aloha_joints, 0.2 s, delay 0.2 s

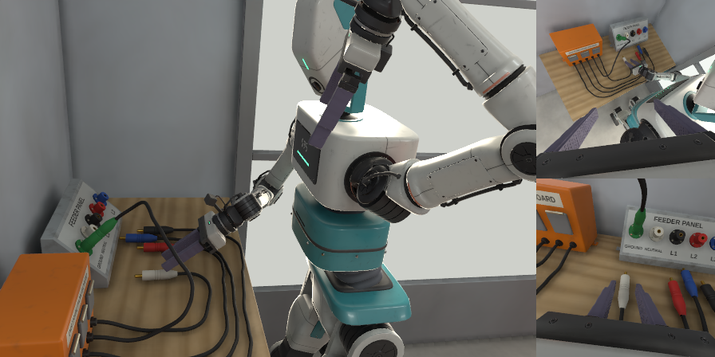R joints 16 29 -59 127 -19 -84 -116, 458 -106 57, 80 1 -59, 0 -100 -1, 45. L joints 29 128 31 105 -15 104 24, 197 240 551, 19 -39 -90, -37 -88 30, 128. Torso joints 382. Base. Camera 464 995 751, -21 -90 -38, -98 20 8
[0.512, 2.233, 0.536, 1.832, -0.255, 1.807, 0.425, 1.00, 0.277, 0.505, -1.033, 2.209, -0.334, -1.462, -2.020, 0.35, 0.382, 0.000, 0.000, 0.000]

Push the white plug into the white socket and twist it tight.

[0.512, 2.232, 0.536, 1.832, -0.255, 1.807, 0.425, 1.00, 0.285, 0.500, -1.038, 2.199, -0.333, -1.459, -2.028, 0.35, 0.382, 0.000, 0.000, 0.000]
